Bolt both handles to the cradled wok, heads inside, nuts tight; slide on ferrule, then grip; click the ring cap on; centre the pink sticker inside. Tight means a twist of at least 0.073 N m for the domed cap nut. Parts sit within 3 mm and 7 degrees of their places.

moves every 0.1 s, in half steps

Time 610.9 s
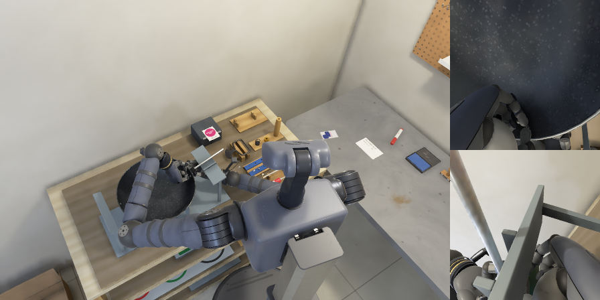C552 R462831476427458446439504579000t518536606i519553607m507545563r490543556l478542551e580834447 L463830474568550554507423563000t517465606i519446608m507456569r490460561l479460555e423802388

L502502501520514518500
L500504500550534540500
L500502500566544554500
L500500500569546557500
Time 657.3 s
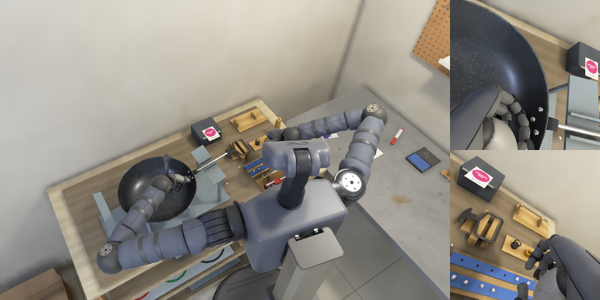C552 R558837512500600500465500594010t517529607i517565608m506544574r490540566l478539560e640753483 L465829463576554535564442449000t517461605i520449607m506457567r490459560l479460554e415782358

R500524500501498498500
R500544500501496498500e500538504
R499566502502494501500e500554504
R501578503502494501500
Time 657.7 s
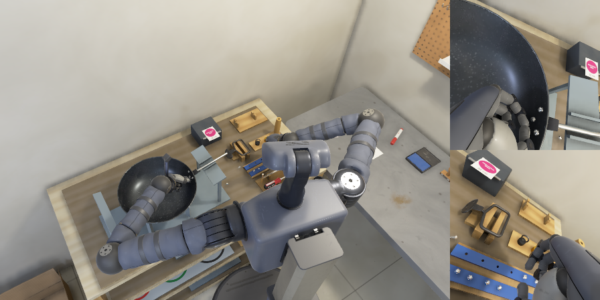C552 R557848513500600500462500592010t517529607i517565608m506544574r490540566l478539560e639761484 L465829463576554535564443449000t517461605i520449607m506456568r490459560l479460555e415782358

R500570500
R499556497500498500500
R498540499
R500526500
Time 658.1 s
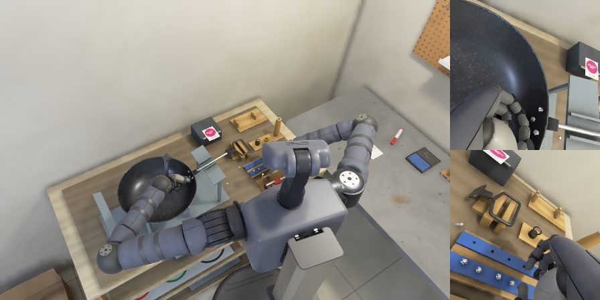C552 R557859512500600500460500592010t517529607i517565608m506544574r490540566l478539560e637769485 L465829463576554535564443449000t517461605i520449607m506456568r490459560l479460555e415782358

hold
hold
Lt501498500i500502499
R500500500
R500504500
